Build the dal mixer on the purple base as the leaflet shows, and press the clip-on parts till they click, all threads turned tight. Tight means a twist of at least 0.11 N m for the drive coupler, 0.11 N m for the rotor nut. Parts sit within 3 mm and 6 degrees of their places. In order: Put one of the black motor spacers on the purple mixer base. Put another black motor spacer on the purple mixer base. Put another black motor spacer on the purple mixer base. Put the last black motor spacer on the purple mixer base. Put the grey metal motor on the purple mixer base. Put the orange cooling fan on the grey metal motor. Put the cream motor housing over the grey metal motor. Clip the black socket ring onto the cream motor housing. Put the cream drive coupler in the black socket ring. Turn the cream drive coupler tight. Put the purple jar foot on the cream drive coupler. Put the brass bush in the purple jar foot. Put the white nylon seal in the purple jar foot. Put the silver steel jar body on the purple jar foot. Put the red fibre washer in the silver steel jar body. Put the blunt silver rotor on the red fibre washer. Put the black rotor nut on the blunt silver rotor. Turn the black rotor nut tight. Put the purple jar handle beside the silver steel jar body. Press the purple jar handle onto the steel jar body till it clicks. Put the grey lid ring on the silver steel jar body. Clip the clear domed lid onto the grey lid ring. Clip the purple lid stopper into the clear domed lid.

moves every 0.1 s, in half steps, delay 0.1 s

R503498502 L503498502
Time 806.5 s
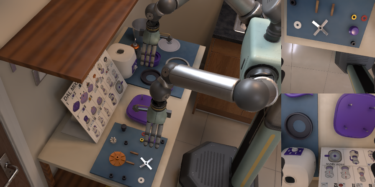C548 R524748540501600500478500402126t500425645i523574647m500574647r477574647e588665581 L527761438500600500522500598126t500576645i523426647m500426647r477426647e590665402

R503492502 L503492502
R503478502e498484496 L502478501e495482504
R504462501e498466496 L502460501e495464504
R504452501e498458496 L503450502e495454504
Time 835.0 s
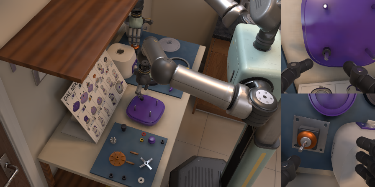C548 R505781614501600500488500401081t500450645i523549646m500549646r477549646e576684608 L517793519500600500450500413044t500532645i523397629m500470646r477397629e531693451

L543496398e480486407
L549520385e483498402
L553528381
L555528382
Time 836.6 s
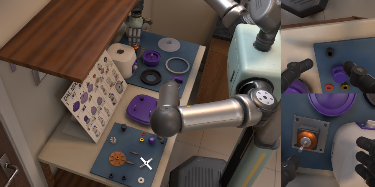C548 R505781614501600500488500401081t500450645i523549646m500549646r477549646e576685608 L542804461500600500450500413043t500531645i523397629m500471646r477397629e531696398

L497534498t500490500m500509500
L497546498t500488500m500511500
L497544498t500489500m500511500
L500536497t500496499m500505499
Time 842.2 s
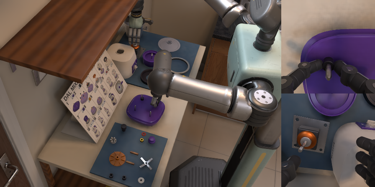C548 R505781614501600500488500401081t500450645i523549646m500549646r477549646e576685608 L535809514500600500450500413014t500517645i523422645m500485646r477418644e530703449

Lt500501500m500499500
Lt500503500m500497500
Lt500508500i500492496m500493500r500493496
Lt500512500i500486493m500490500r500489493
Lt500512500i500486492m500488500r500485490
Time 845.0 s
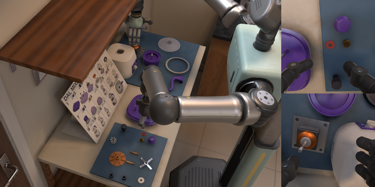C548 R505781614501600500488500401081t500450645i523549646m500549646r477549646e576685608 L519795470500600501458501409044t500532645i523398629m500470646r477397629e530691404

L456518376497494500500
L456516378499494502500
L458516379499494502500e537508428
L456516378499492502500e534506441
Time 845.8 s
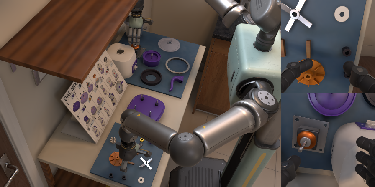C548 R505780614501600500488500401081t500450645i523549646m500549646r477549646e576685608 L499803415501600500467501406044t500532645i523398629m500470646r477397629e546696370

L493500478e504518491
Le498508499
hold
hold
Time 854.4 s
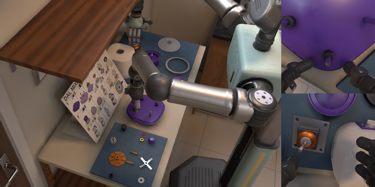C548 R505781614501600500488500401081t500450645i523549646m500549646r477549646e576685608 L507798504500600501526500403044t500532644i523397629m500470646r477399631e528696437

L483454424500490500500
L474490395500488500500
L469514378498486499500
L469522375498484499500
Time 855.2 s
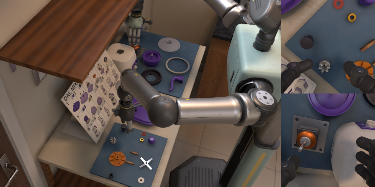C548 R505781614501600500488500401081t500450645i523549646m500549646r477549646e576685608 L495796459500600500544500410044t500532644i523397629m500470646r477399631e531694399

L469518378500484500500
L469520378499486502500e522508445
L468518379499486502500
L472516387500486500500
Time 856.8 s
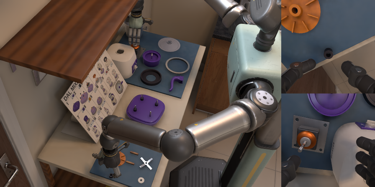C548 R505780614501600500488500401081t500450645i523549646m500549646r477549646e576685608 L483809414500600500561500421031t500526644i523397629m500477646r477400631e538701381

L502536501t500491500m500505500
L503522500t500496500m500504500
L504510498m500501500
Lt500499499i500501501m500506498r500499499
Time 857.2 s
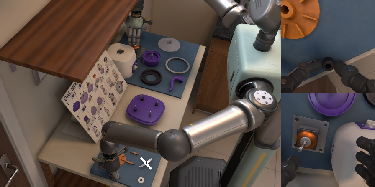C548 R505781614501600500488500401081t500450645i523549646m500549646r477549646e576685608 L483816414500600500561499421015t500517644i523397629m500485647r477400631e537704382

Lt500495498i500506505m500510496r500501501
Lt500493497m500513495r500505504
Li500506505m500511496r500507505
L501496498i500506505r500507505
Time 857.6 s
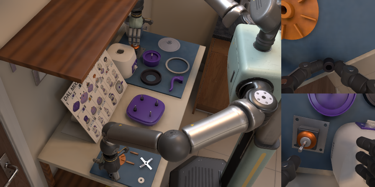C548 R505780614501600500488500401081t500450645i523549646m500549646r477549646e576685608 L483816414500600500561500421012t500517644i523402633m500487646r477403634e537705382

L503486500i500506505r500507505
L505472503500504500500i500507505r500507504
L513454519500514500500r500507504
L526444543500528500500r500506503
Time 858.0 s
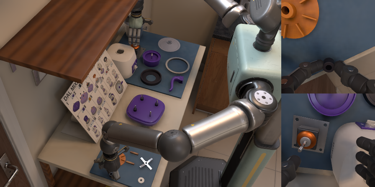C548 R505781614501600500488500401081t500450645i523549646m500549646r477549646e576685608 L483813415500600500559499419012t500517644i523409639m500487646r477412640e538701381

L543452577500548500500i500504502r500507503
L556468601500562500500e483470537
L563478611500570500500i500504502r500506503
L563480611500570500500i500505502
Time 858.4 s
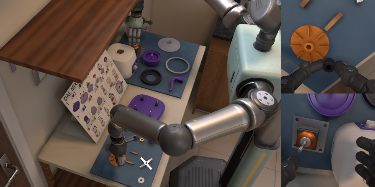C548 R505781614501600500488500401081t500450645i523549646m500549646r477549646e576685608 L493804432500600500525500403012t500517644i523414641m500487646r477420643e536695386

L565480612500572500500
L564480610500570500500i500505502e475476573
L564480610501570498500i500504502
L565482612501572498500
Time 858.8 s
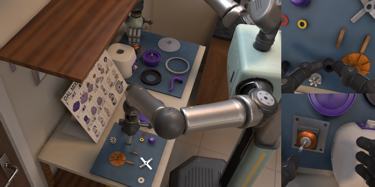C548 R505780614501600500488500401081t500450645i523549646m500549646r477549646e576685608 L506800457500600499472499404012t500517644i523420644m500487646r477423645e531690401

L563484611500570500500
L561484607500568500500e488484600
L561484604501568498500e495480600
L555486595501562498500
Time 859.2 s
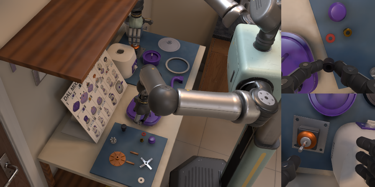C548 R505781614501600500488500401081t500450645i523549646m500549646r477549646e576685608 L517797479500600499432499427012t500517644i523422645m500487646r477423645e529687416

L540494565500542500500
L525500537502524501500
L511502513503512500500
hold
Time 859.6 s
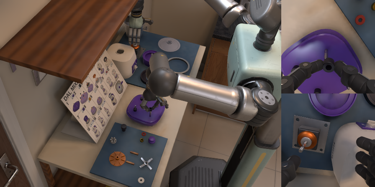C548 R505781614501600500488500401081t500450645i523549646m500549646r477549646e576685608 L526795495500600500411500455012t500517644i523422645m500487646r477423645e529685431

hold
L503498500
hold
L503502500
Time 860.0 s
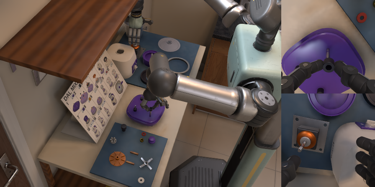C548 R505781614501600500488500401081t500450645i523549646m500549646r477549646e576685608 L526796495500600500410500456012t500517644i523422645m500487646r477423645e529685431

L501508498
L501516498
L501522498
L502530497
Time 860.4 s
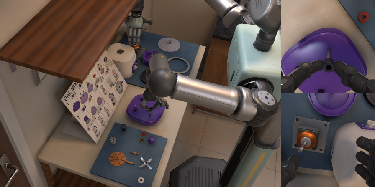C548 R505781614501600500488500401081t500450645i523549646m500549646r477549646e576685608 L526798495500600500410500456012t500517644i523422645m500487646r477423645e528688432

L502536497
L502538497
L501538498
L501526498
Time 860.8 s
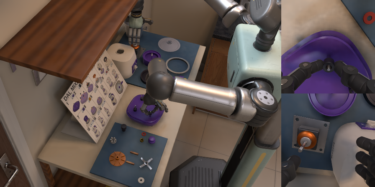C548 R505781614501600500488500401081t500450645i523549646m500549646r477549646e576685608 L526806495500600500410500456012t500517644i523422645m500487646r477423645e527694434

L502512497
L502502497
hold
hold
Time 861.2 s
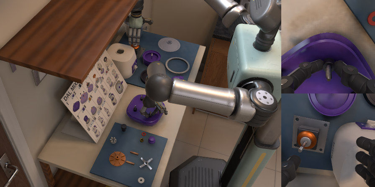C548 R505781614501600500488500401081t500450645i523549646m500549646r477549646e576685608 L526809495500600500410500456012t500517644i523422645m500487646r477423645e527695434

hold
L501500498
Lt500497499m500505498
Lt500501500m500501500
Lm500499500
Lt500501500
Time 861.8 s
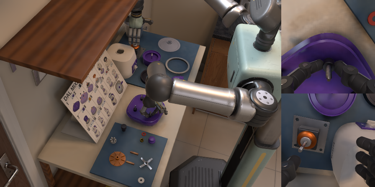C548 R505781614501600500488500401081t500450645i523549646m500549646r477549646e576685608 L526809495500600500410500456013t500517644i523422645m500486646r477423645e527695434

Lt500501500m500499500
Lt500502500m500499500
Lt500506500i500498499m500494500r500498499
Lt500511501i500487493m500488500r500487493
Lt500512501i500486492m500487500r500483491
Lt500511501i500486492m500489500r500484490
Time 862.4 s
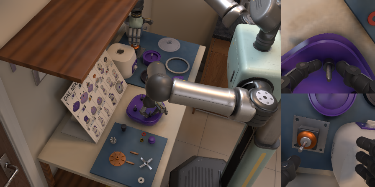C548 R505781614501600500488500401081t500450645i523549646m500549646r477549646e576685608 L526809495500600500410500456027t500523644i523415642m500478646r477416642e527695434

Lt500509501i500488491m500497501r500488491
Lt500507501i500490492m500502501r500492493
Lt500504501i500492494m500500501r500492493
Lt500497500m500502500
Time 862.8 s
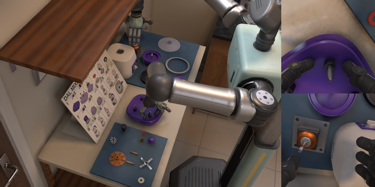C548 R505781614501600500488500401081t500450645i523549646m500549646r477549646e576685608 L526809495500600500410500456041t500532645i523401632m500473646r477403634e527695434

Lt500496500m500502500
L502500497t500495500
Lt500499500
Lt500496499i500502502m500507498r500498498
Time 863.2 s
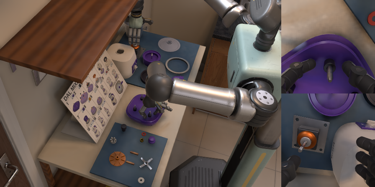C548 R505781614501600500488500401081t500450645i523549646m500549646r477549646e576685608 L526809495500600500410500456037t500529645i523397629m500475646r477401632e527695434

Lt500493499i500506505m500512497r500501501
Lt500491498i500506505m500513496r500505504
R503496500500504500500 Lt500499501i500498498m500495502r500496496
R502492501500514500500 Lt500502501r500495496
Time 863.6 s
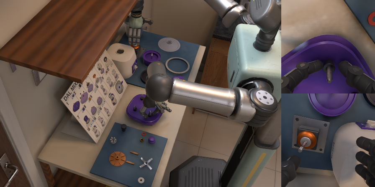C548 R505780614501600500487500401081t500450645i523549646m500549646r477549646e576685608 L526809495500600500410500456021t500523644i523402633m500485644r477404635e527695434

R501492506500530500500 Lr500494494
R502498511502548501500 Lt500504501r500497497
R501504516502564501500 L501492498m500497500
R500504517500572500500 L501478498t500503501m500497500e503480502
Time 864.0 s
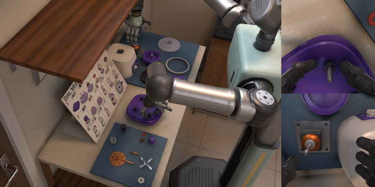C548 R505780617501600500455501411081t500450645i523549646m500549646r477549646e576687609 L526809495500600500410500456033t500526645i523398629m500476647r477398629e527695434

R499504519500572500500 L501456498t500501500m500499500
R502504518502574501500 L502428497
R502506518502574501500 L492422480500498500500
R500508517502572501500e486516492 L473434451500492500500
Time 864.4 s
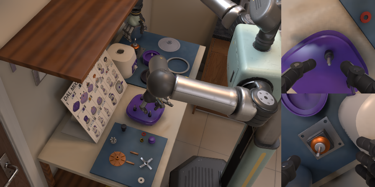C548 R504782622501600500415501448081t500450645i523549646m500549646r477549646e575691609 L526796494500600500410500455035t500527645i523398629m500475647r477398629e529685430

R498510516500574500500e483518490 L452466422500486500500
R498514516500574500500e486522492 L437502402500482500500
R500520517502572501500 L431522390500482500500
R500522517502566501500 L431528390500482500500
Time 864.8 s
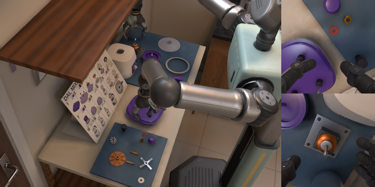C548 R503786626500600500400500500081t500450645i523549646m500549646r477549646e573695608 L513794475500600500416500445035t500527645i523398629m500475647r477398629e530684413

R501518516500556500500 L431526390499480502500e510514431
R503512510500540500500 L431526387499480502500e511516439
R503504502500522503500 L431524390499480502500e510532441
R503500500 L435526395500480500500e509542445
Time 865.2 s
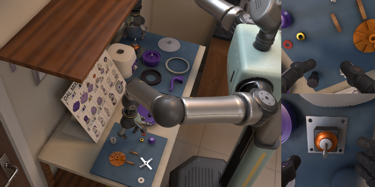C548 R503789629501600500405501530081t500450645i523549646m500549646r477549646e572698608 L500799454500600500424500435035t500527645i523398629m500475647r477398629e532686401

L448522411500484500500
R502498497 L464514437499490502500
L480506466499494502500
hold
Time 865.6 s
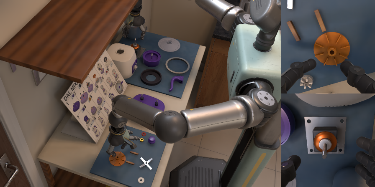C548 R503789629500600500405500532081t500450645i523549646m500549646r477549646e572699608 L489804436500600500432500427035t500527645i523398629m500475647r477398629e534693391

L501498498
hold
hold
hold
hold
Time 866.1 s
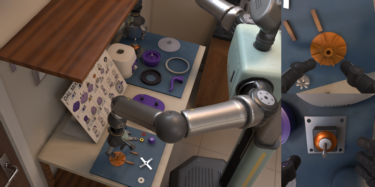C548 R503789629500600500405500531081t500450645i523549646m500549646r477549646e572698608 L489803436500600500432500427035t500527645i523398629m500475647r477398629e534693391

R503496495
hold
hold
R504498498
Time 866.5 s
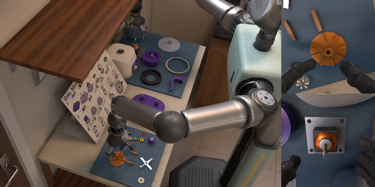C548 R503789628500600500405500531081t500450645i523549646m500549646r477549646e573698609 L489803436500600500432500427035t500527645i523398629m500475647r477398629e534693391

hold
R504500498t500503500i500498500m500498500r500498500
R504508498500502500500t500506500i500495500m500495500r500495500
R507520497501504498500i500495500m500495500r500495500
R508542499501508498500t500503500i500495500m500495500r500495500
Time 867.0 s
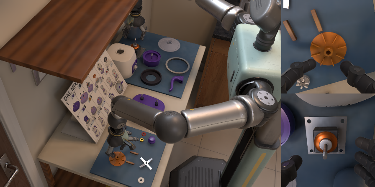C548 R504791629500600500406500533074t500454645i523545646m500545646r477545646e572700608 L489803436500600500432500427035t500527645i523398629m500475647r477398629e534693391

R510560500500510500500i500495500m500495500r500495500
R509566501500508500500t500501500
R507562500t500502500
R504552498502502501500t500501500i500499500m500499500r500499500
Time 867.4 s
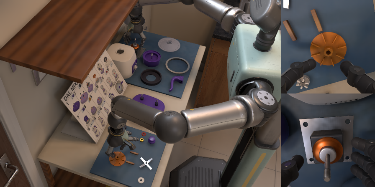C548 R505805629501600500407501538068t500455645i523541646m500541646r477541646e571707608 L489803436500600500432500427035t500527645i523398629m500475647r477398629e534693391

R502542497t500507500i500496500m500496500r500496500
R502526497t500501500i500499500m500499500r500499500
R502514497t500502500i500499500m500499500r500499500
Ri500501500m500501500r500501500
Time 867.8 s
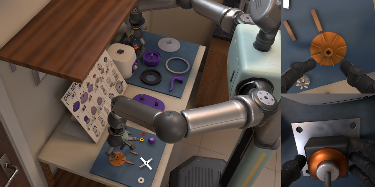C548 R505812629501600500408500538063t500458645i523539646m500539646r477539646e570711607 L489803436500600500432500427035t500527645i523398629m500475647r477398629e534693391

hold
hold
R504498498t500503500i500496500m500496500r500496500 Lt500504500m500496500
Rt500507500i500493500m500493500r500493500 Lt500507500m500493500
Rt500510500i500490500m500490500r500490500 Lt500510500m500490500
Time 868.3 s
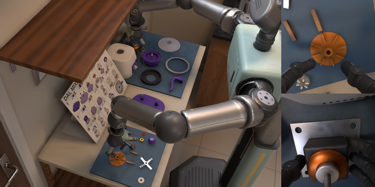C548 R505812629500600500408500538061t500459645i523538646m500538646r477538646e570711607 L489803436500600500432500427038t500529645i523398629m500473647r477398629e534693391

Rt500510500i500495500m500495500r500495500 Lt500511500m500489500
Rt500506499 Lt500512500m500488500
Rt500521495i500490498m500490498r500490498 Lt500512500m500488500
Rt500534488i500483496m500483496r500483496 Lm500492500
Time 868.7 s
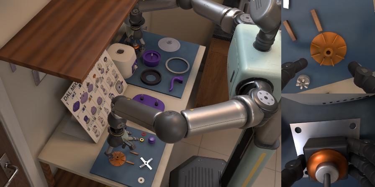C548 R505812629500600500408500538053t500463645i523534647m500534647r477534647e570711607 L489803436500600500432500427066t500542645i523398629m500458647r477398629e534693391

Rt500537486i500480495m500480495r500480495
Rt500538485i500479495m500478495r500478495
hold
R502488497
R502476497
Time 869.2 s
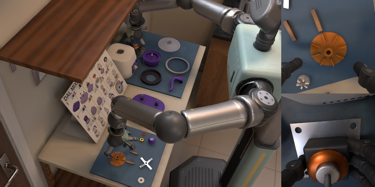C548 R505813629500600501408500538051t500464645i523534646m500534646r477534646e571711607 L489803436500600500432500427075t500547645i523398629m500454647r477398629e534693391

R502452497
R503422495499500502500e503456507 L505498496
R503394495
R506388495
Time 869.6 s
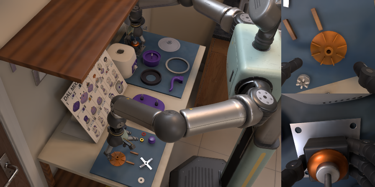C548 R504805629500600500408500538051t500464645i523534646m500534647r477534647e572707609 L488803437500600499432500427075t500547645i523398629m500454647r477398629e534692391

R505394493
R502398494e492448487
R506408475500492500500e503442492
R518428440500476500500e518446503
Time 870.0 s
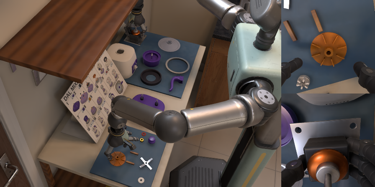C548 R505782629500600500407500538051t500464645i523534646m500534647r477534647e576692610 L489804437500600500432500427075t500547645i523398629m500454647r477398629e534693391

R528456405500464500500e526464511
R536486381501454498500e520482509
R538502367500448500500e511490505
R536508366498448499500e503492500
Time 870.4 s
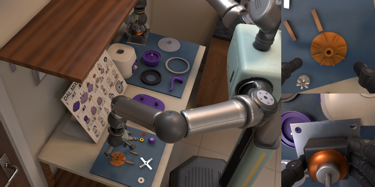C548 R510776611500600500401500515051t500465645i523534647m500534647r477534647e582687613 L489803436500600500432500427075t500547645i523398629m500454647r477398629e534693391

R535508368498450499500e489496492
R534508369500448500500e477496484
R534508369500448500500e469494478
R537512369498450499500e457494467
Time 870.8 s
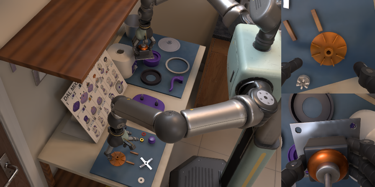C548 R517779583500600501403500475051t500465645i523534647m500534647r477534647e582686613 L489804436500600500432500427075t500547645i523398629m500454647r477398629e534693391

R535514371498450499500e452498464
R537516369500448500500e443500452
R535518371499450502500e438498442
R535518371498450499500e434500434
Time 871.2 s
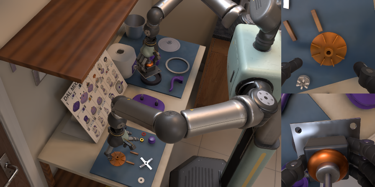C548 R526785552500600501422501437051t500465645i523534647m500534647r477534647e569686602 L489804436500600500432500427075t500547645i523398629m500454647r477398629e534693391

R534518372498450499500e433504425
R534518379500452500500e436508418
R530514396499460502500e447510423
R521506429499474502500e467504447
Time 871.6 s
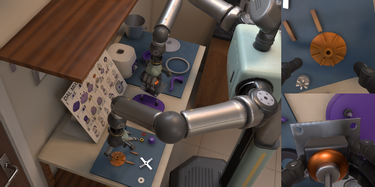C548 R533791525500600501450501413051t500465645i523534647m500534647r477534647e555687585 L489804436500600500432500427075t500547645i523398629m500454647r477398629e534693391

R512500462498484499500e482502467
R505494489e494500488
Re500498500
hold
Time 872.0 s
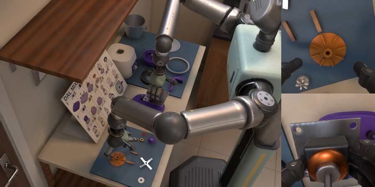C548 R535792518501600500459501409051t500465645i523534647m500534647r477534647e552688581 L489804436500600500432500427075t500547645i523398629m500454647r477398629e534693391

hold
hold
hold
R503492502
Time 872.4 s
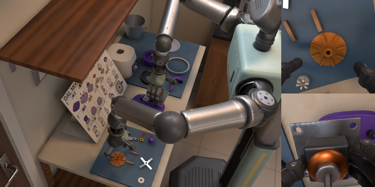C548 R535792518501600500459500409051t500465645i523534647m500534647r477534647e553688582 L489804436500600500432500427075t500547645i523398629m500454647r477398629e534693391

R502492504
hold
hold
hold
